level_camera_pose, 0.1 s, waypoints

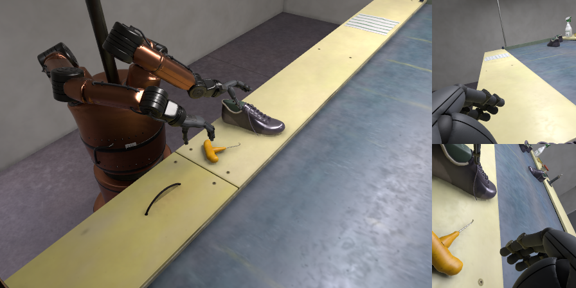R -81 705 851, 8 100 2, 95 -8 31, 67, tips 13 -1 105, 17 79 105, 3 79 105, -11 79 102. L 88 721 1109, 69 71 -12, -42 27 -87, 81, tips 13 10 103, 18 -89 104, 3 -90 105, -11 -90 102. Camera 844, -2 65 76, 100 3 0
R480676463508600502595492531067t500500500i500500500m500500500r500500500 L522680527569571488458527413081t500500500i500500500m500500500r500500500

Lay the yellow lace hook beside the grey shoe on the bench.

R479675461508600502595492531067 L522671527570571488458527413080r500499500
